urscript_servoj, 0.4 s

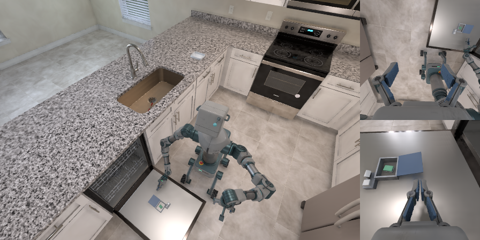R joints 36 42 -65 72 -50 -38 -59, 521 -359 249, 81 -14 -57, -15 -99 2, 3. L joints 138 41 -80 86 107 -115 50, 570 239 919, -1 0 -100, 0 -100 0, 96. Torso joints 66. Base. Camera 930 131 2086, -57 -31 -76, -47 88 0
servoj([0.6350, 0.7365, -1.1386, 1.2643, -0.8702, -0.6641, -1.0375]) # right
rq_move(247) # right
servoj([2.4157, 0.7239, -1.4007, 1.5079, 1.8657, -2.0134, 0.8753]) # left
rq_move(0) # left
set_torso([0.066])
set_base([0.000, 0.000, 0.0000])

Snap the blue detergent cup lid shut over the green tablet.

servoj([0.7250, 0.5437, -1.1364, 0.8571, -1.1223, -0.5238, -0.7755]) # right
rq_move(238) # right
servoj([2.4151, 0.7243, -1.4009, 1.5088, 1.8657, -2.0128, 0.8756]) # left
set_base([0.000, 0.000, -0.0001])
